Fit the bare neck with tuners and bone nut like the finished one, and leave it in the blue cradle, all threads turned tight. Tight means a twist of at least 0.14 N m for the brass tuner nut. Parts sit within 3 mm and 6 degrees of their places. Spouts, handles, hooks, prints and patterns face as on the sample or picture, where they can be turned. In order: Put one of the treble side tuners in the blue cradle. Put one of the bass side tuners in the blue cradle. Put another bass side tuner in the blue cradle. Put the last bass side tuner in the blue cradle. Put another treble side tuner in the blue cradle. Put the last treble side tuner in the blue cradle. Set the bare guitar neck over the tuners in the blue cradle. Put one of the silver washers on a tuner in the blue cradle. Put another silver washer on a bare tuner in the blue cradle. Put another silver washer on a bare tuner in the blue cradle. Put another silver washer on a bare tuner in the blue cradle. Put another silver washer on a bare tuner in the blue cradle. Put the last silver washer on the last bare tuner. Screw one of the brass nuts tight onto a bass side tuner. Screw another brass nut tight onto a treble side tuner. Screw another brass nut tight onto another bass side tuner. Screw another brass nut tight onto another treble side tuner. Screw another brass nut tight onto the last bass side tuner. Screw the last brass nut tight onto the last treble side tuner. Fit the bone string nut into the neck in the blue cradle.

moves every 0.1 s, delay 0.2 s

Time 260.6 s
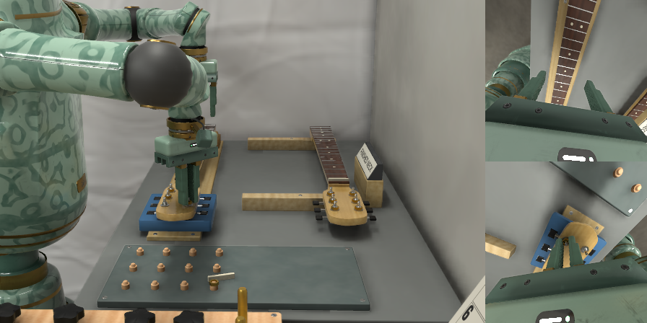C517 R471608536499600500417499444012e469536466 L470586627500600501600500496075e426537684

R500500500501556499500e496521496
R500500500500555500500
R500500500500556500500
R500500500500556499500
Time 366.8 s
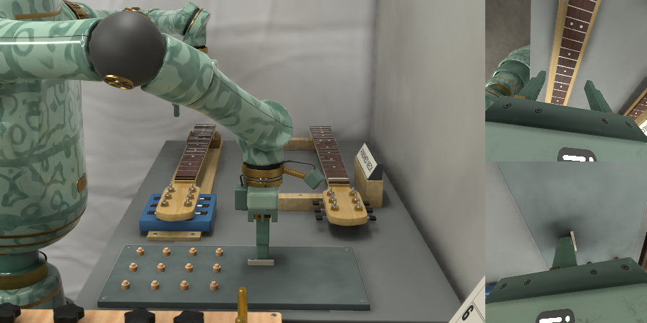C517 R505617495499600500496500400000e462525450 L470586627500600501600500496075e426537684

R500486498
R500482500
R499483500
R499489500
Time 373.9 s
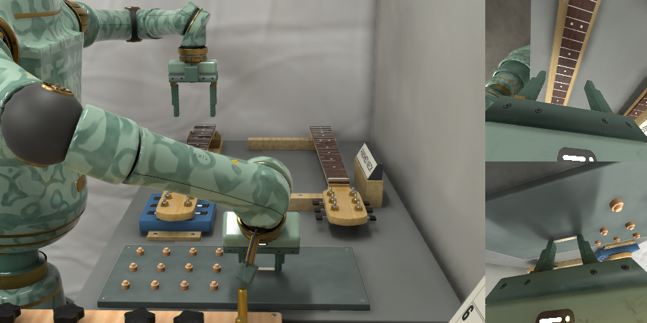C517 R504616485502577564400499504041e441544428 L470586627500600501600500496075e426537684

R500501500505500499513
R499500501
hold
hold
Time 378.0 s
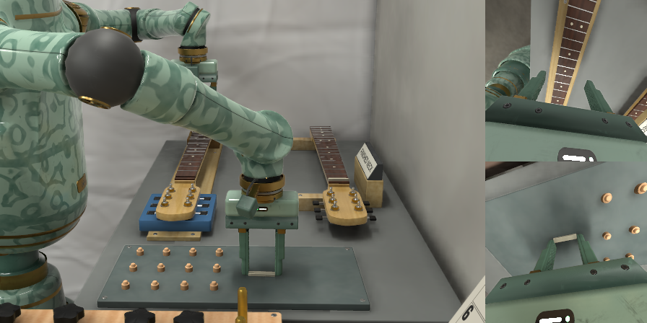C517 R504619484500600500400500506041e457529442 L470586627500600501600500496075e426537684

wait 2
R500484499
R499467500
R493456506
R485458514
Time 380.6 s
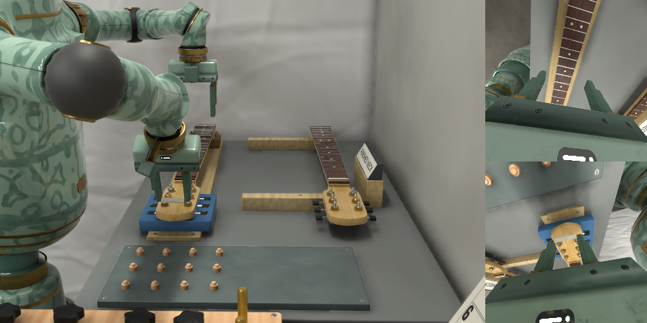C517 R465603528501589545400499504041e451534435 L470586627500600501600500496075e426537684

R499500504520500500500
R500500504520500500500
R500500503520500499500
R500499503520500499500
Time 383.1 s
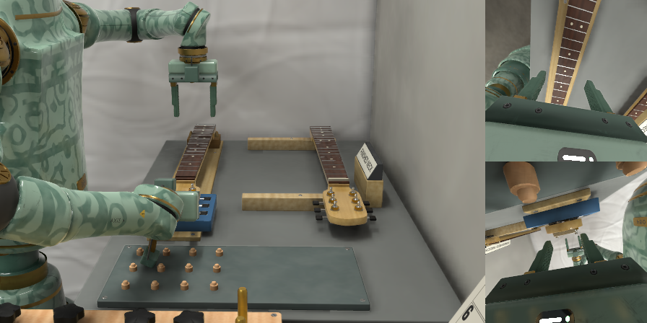C517 R466603528504528596400499504054e421563423 L470586627500600501600500496075e426537684

R500495499480500501500
R500496499480500501500
R500496499480500501500
R500496499479500501500e525475510
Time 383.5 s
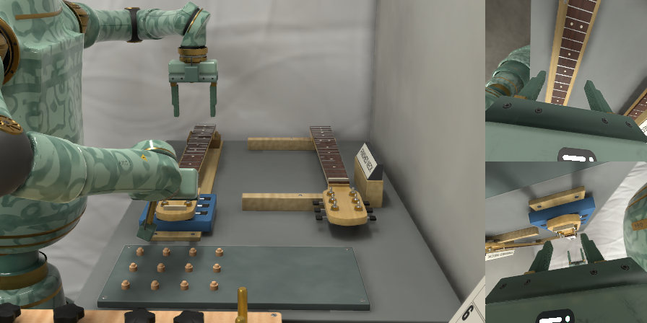C517 R465601527503552585400499504054e427551421 L470586627500600501600500496075e426537684

R500497499479500501500e526476512
R500496499479500501500
R500495498480500500500
R500495498480500500500
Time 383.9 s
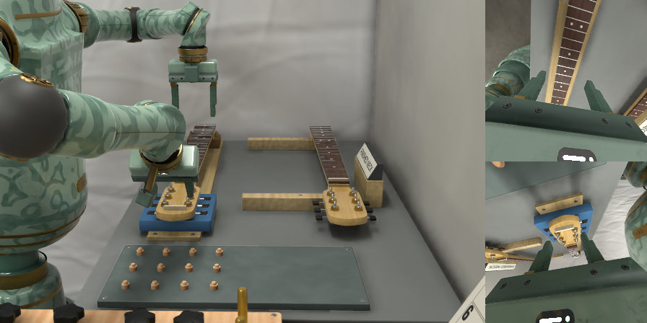C517 R465599527502574567400499504054e437540424 L470586627500600501600500496075e426537684

R500495498480500501500
R500494498479500501500
R500494498479500501500
R499493498480500500500
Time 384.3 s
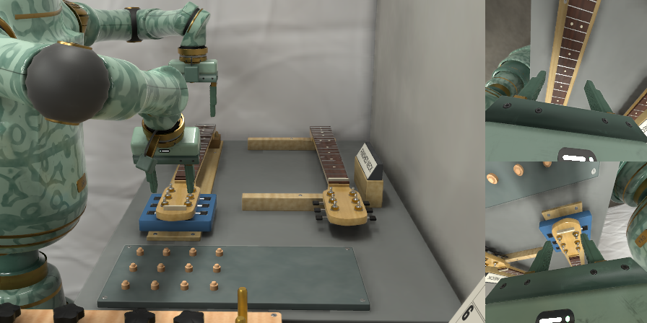C517 R465597526501590543400499504054e448532432 L470586627500600501600500496075e426537684

R499493498480500500500
R499493497480500501500
R499493497481500501500
R500495499488500500500
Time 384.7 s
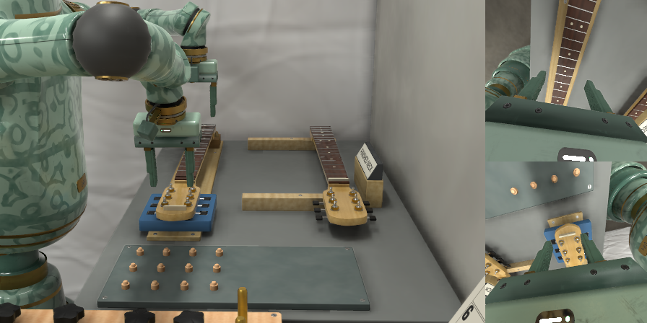C517 R465595525500599515400500504054e458522445 L470586627500600501600500496075e426537684

R500498500495500500500
hold
hold
R499500500500522500500
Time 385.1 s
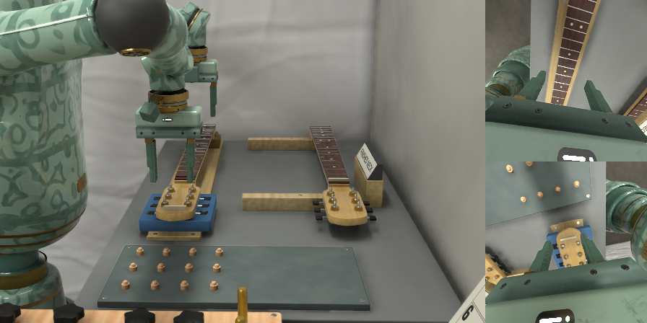C517 R465593524500600500400500504054e463516455 L470586627500600501600500496075e426537684

R499500500500543500500e500505497
R499500500500554500500
R500499500500555500500
R500500500500555500500
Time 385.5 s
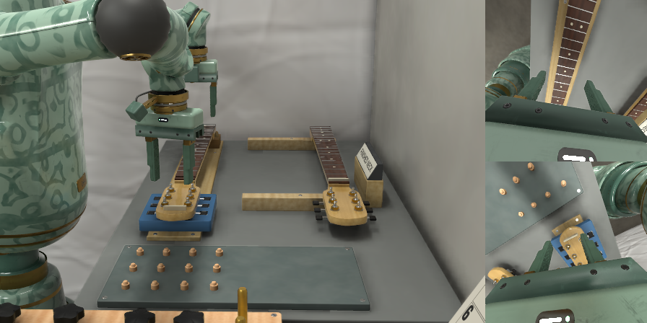C517 R465593524499600500409500542054e463517455 L470586627500600501600500496075e426537684

R500500500500554500500
R499500500500554500500
R499501501500551499466
R499508506500533500500
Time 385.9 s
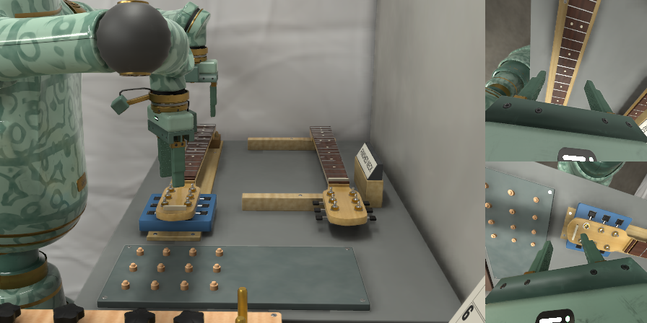C517 R465593524499600500465500594054e464522454 L470587627500600501600500496075e426537684

R500517512500513500500
R500522514
R500521512
R500513507
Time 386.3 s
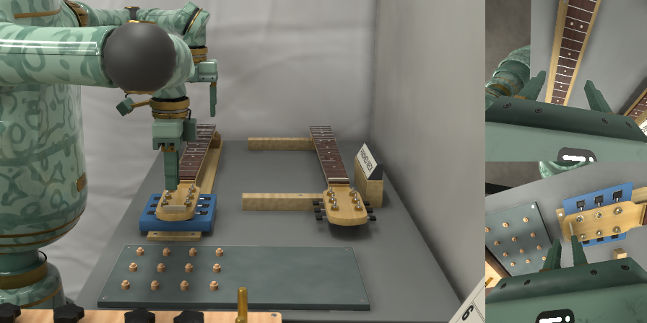C517 R465598528499600500504500600020e465528455 L470586627500600501600500496075e426537684

R499505502
hold
hold
hold
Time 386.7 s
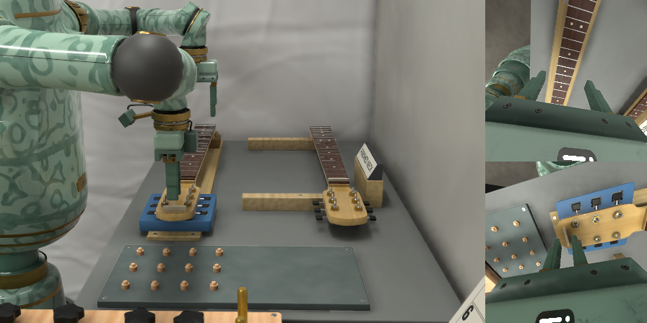C517 R465603530499600500504500600020e467532459 L470586627500600501600500496075e426537683

hold
R500508500500499500500
R501515501
R501513501
R500506500
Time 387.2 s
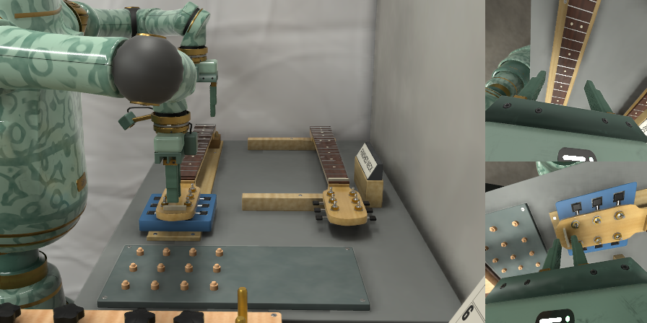C517 R465605530499600500503500600020e467533459 L470586627500600501600500496075e426537684

hold
hold
R500500500501500500480
R500500500
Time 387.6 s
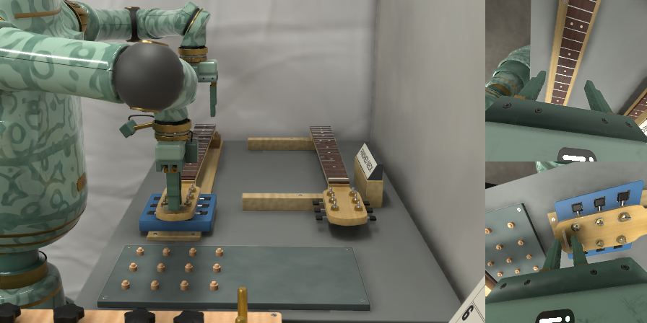C517 R465608530499600500503500600020e467535460 L470586627500600501600500496075e426537684

hold
hold
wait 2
R500483501
R500470505
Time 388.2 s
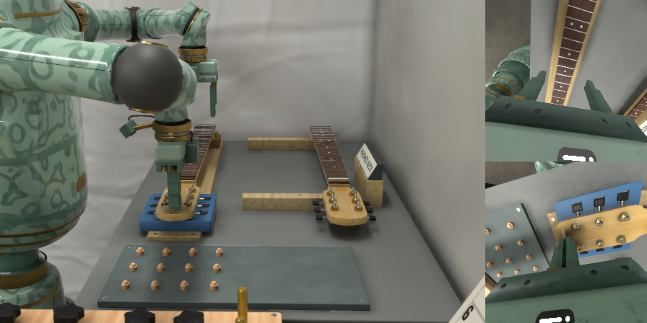C517 R466608530499600501503499600004e467535459 L470586627500600501600500496075e426537684

R500475522
R500490541499500500500
R501499553
R502501555
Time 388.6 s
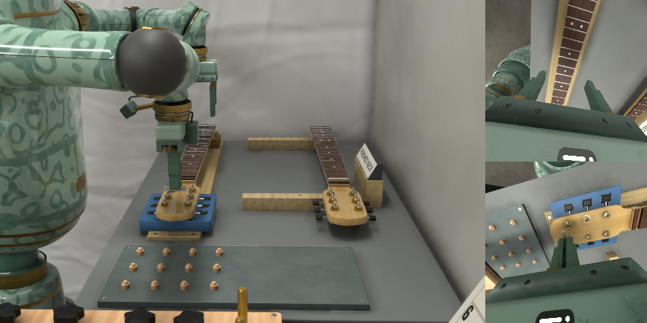C517 R466599536499600501503499600004e468531462 L469586627500600501600500496075e426537684

R501501554
R501502553
R501506547501501499500
R501509537
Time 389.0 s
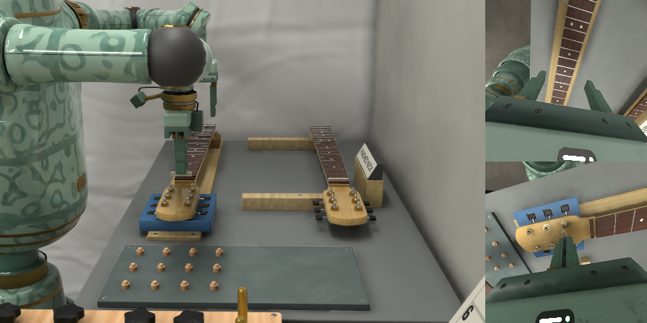C517 R467600559499600499503501600004e473532485 L470586627500600502600500496075e426537683

R501507520
R500503507
hold
hold
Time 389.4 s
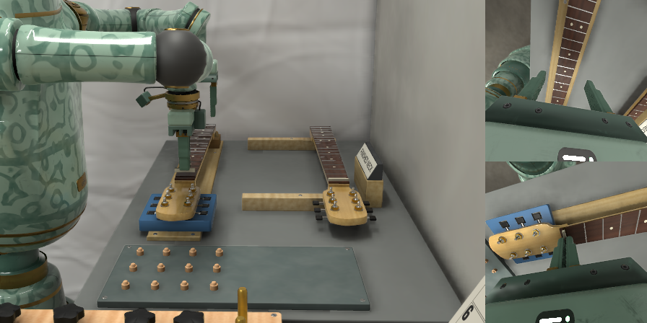C517 R467602571500600500504500600004e472535500 L470587627500600501600500496075e426537683

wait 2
R501500499
hold
R500500499
hold
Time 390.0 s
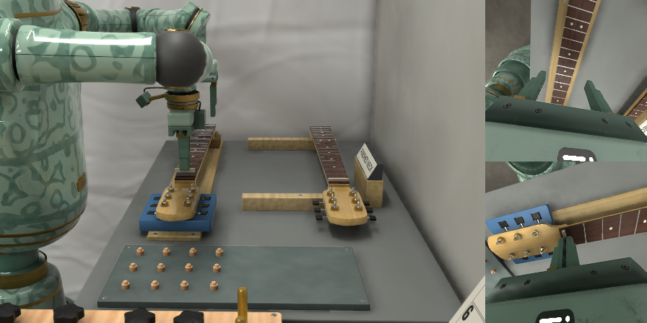C517 R467603571500600500504500600004e472535500 L470586627500600501600500496075e426537684

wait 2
R499503500
R499506500
R499506500
R500504500
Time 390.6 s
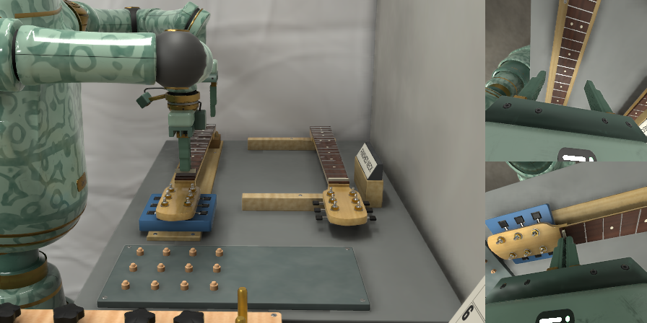C517 R467603571500600500504500600004e472535500 L470586627500600501600500496075e426537684

R500502500
R500501501
hold
R499501500
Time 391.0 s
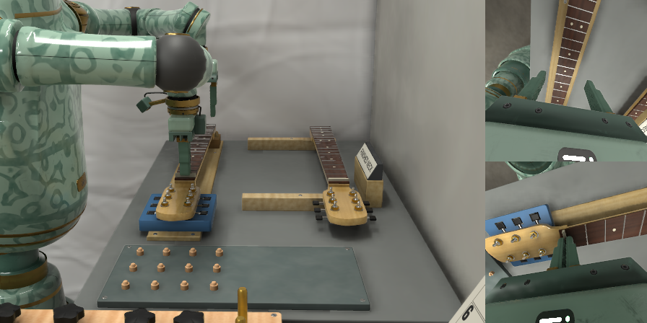C517 R467605571500600500504500600004e472537500 L470586627500600501600500496075e426537684

R499502499
hold
hold
R500501500
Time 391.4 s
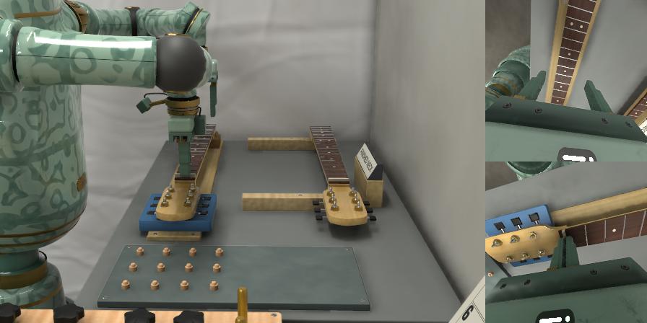C517 R467606571500600500504500600004e472537500 L470586627500600501600500496075e426537684

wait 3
R500500499500500500510
hold
hold
R499499500
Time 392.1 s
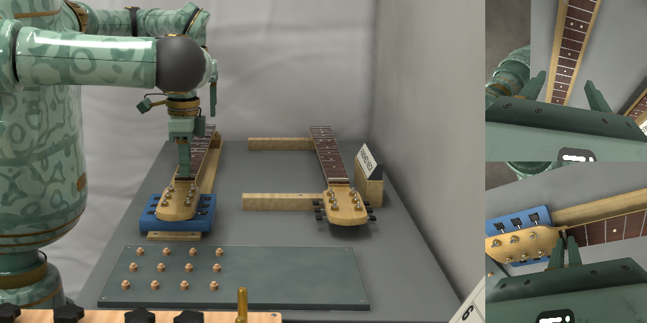C517 R467606571500600500504500600014e472537500 L470587627500600501600500496075e426537683

hold
hold
hold
R500500500500500500486
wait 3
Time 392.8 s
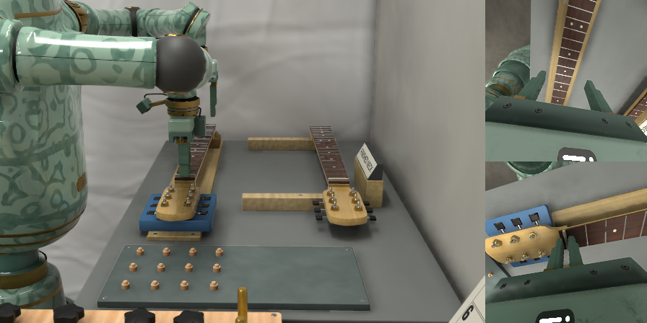C517 R467606571500600500504500600004e472537500 L470586627500600501600500496075e426537684

hold
R500501500
R500504500
R500507500
R500508500
R500511500
R500513499
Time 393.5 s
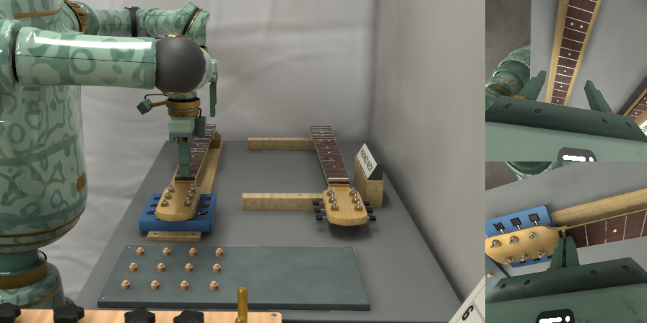C517 R467606571499600500504500600004e472537500 L469586627500600501600500496075e426537683

hold
hold
hold
R500506499
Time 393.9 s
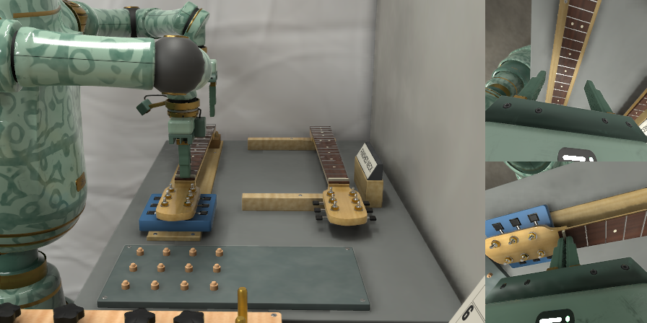C517 R467606571500600501504499600004e472538500 L469586627500600501600500496075e426537683

R499501499499500500510
R499500499
hold
hold
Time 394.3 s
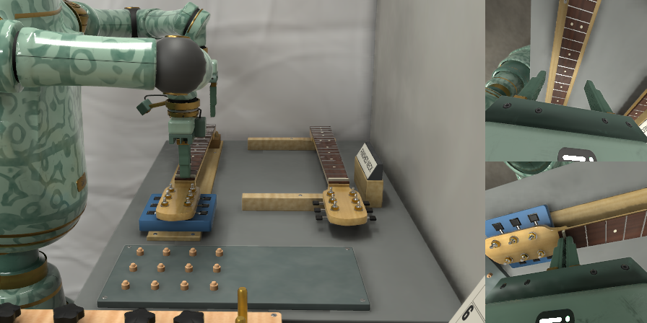C517 R467606571500600500504500600013e472538500 L470587627500600501600500496075e426537684

R500499500
R500496500
R500489500
R499473497
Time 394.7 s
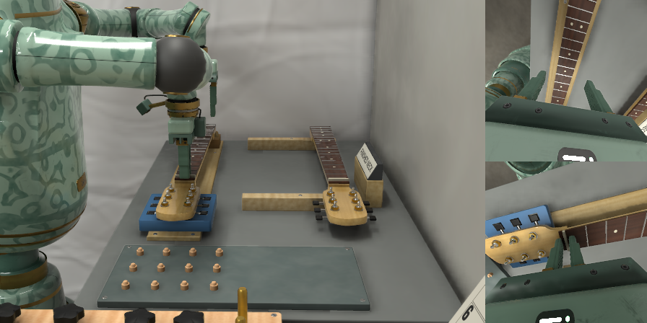C517 R467606571500600500504500600014e472537500 L470586627500600501600500496075e426537684

R498458492500500500540
R495460475500500500540
R492471459500500501535
R491480448
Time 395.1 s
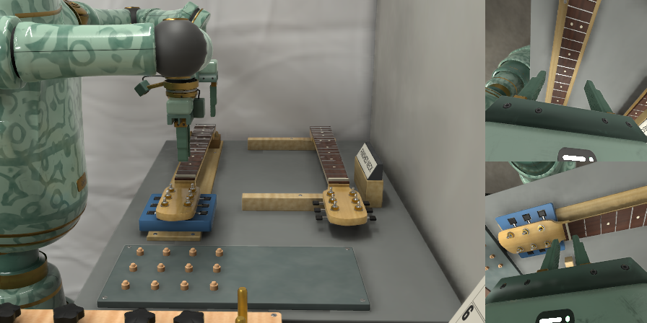C517 R467594569500600500504500600041e472531498 L470586627500600501600500496075e426537684

R491484445
R490487445
R489487445
R489488444
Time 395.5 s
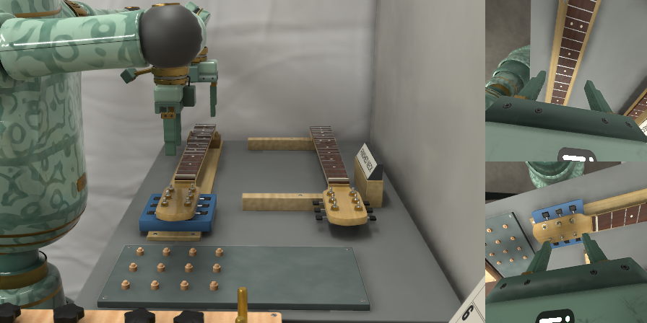C517 R463586548500600501504499600060e472524479 L470586627500600501600500496075e426537684

R490488444
R490488447
R491489454
R494494471
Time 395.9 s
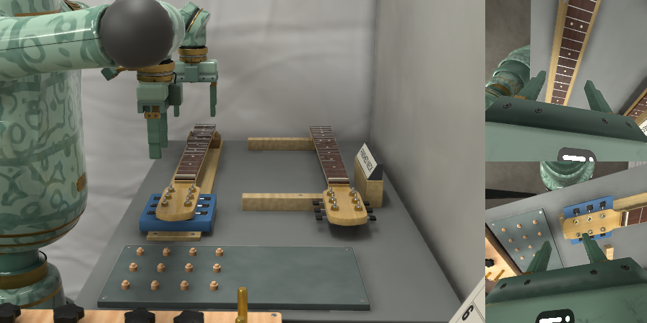C517 R459580526500600501504499600060e464521456 L470586627500600501600500496075e426537684

hold
hold
hold
hold
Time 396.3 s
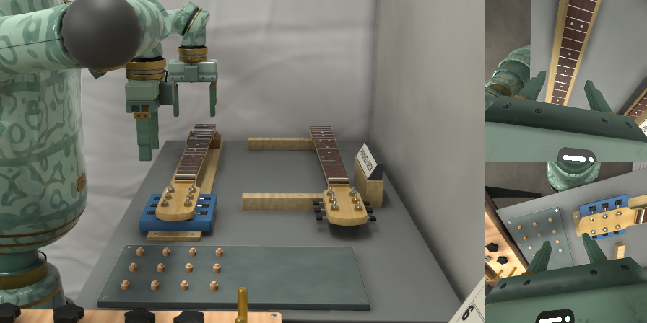C517 R457578516499600501504499600060e456519443 L470586627500600501600500496075e426537684

R499499499
hold
hold
hold
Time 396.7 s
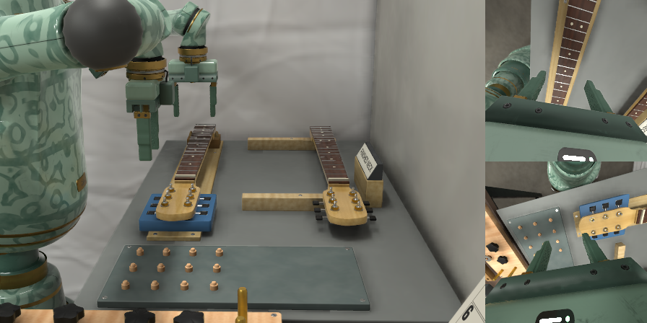C517 R457578516499600500504500600060e456519443 L470586627500600501600500496075e426537684

hold
hold
hold
hold
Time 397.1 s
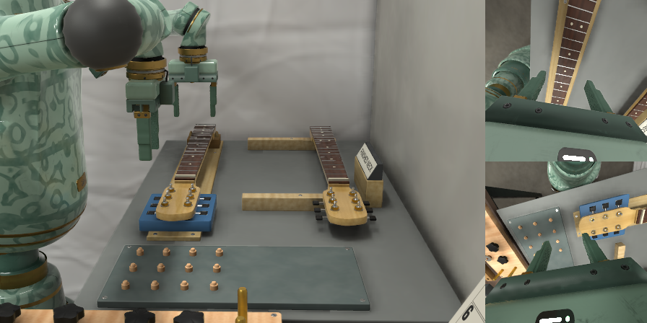C517 R457578516499600500504500600060e456519443 L470586627500600501600500496075e426537684

hold
hold
hold
hold
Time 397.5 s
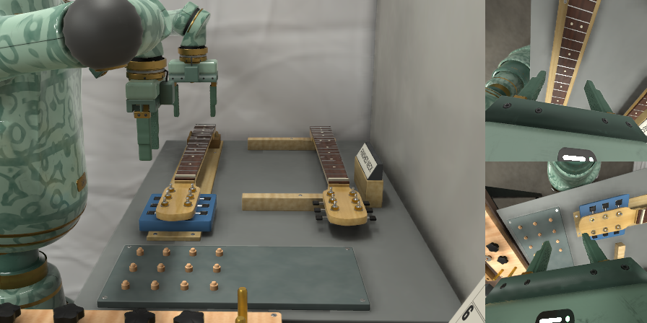C517 R457578516499600500504500600060e456519443 L470586627500600501600500496075e426537683

done
